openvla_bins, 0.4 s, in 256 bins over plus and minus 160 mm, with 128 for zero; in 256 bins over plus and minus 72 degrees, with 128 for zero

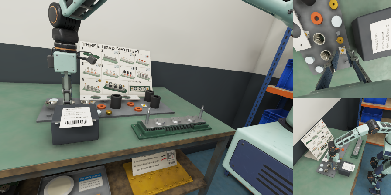R -287 20 526, -15 93 33, 41 36 -84, 29. Base. Camera 291, 15 -93 -33

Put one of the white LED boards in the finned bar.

126 141 133 128 128 128 54 128 128 128
